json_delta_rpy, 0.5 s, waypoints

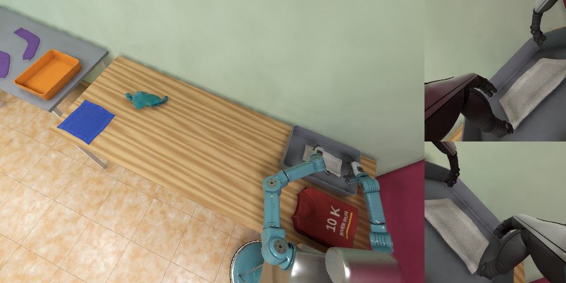R 733 -110 111, 22 3 -98, 97 12 22, 75, tips 15 2 124, 21 92 125, 4 92 125. L 732 100 109, 21 -3 -98, -97 12 -21, 75, tips 15 -2 124, 21 -92 125, 4 -91 125. Base. Camera -25 566 1296, 43 11 -90, 40 -91 8

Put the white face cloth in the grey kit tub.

{"right": {"position": {"x": -46.3, "y": 1.3, "z": 53.0}, "rotation": {"roll": 0.2, "pitch": -1.2, "yaw": 0.0}, "grip": 0.79, "thumb": {"thumb_x": 0.0, "thumb_y": -0.4, "thumb_z": 0.1}, "index": {"index_x": 0.0, "index_y": 0.1, "index_z": -0.3}, "middle": {"middle_x": 0.1, "middle_y": 0.1, "middle_z": -0.1}}, "left": {"position": {"x": -45.6, "y": 1.0, "z": 53.2}, "rotation": {"roll": -0.2, "pitch": -1.5, "yaw": 0.0}, "thumb": {"thumb_x": -0.2, "thumb_y": -0.1, "thumb_z": 0.0}, "index": {"index_x": 0.1, "index_y": 0.1, "index_z": -0.2}, "middle": {"middle_x": 0.2, "middle_y": -0.5, "middle_z": -0.2}}, "base": {"forward": 0.0, "left": 0.1, "turn_left": 0.0}}
